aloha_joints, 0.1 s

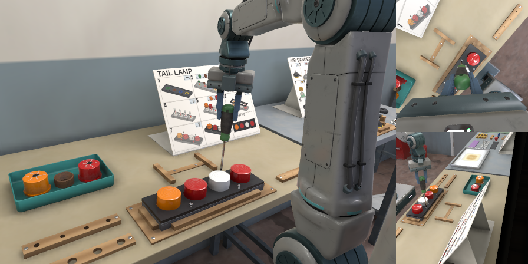R joints 6 3 -12 102 0 75 32, 447 -123 1079, 0 -1 -100, -76 -65 1, 31. Torso joints 430. Base. Camera -117 388 1351, 74 -55 -40, -57 -82 6
[0.103, 0.054, -0.208, 1.786, 0.002, 1.301, 0.550, 0.28, 0.430, 0.000, 0.000, 0.000]

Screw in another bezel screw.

[0.118, 0.056, -0.189, 1.783, -0.003, 1.302, 0.042, 0.19, 0.430, 0.000, 0.000, 0.000]
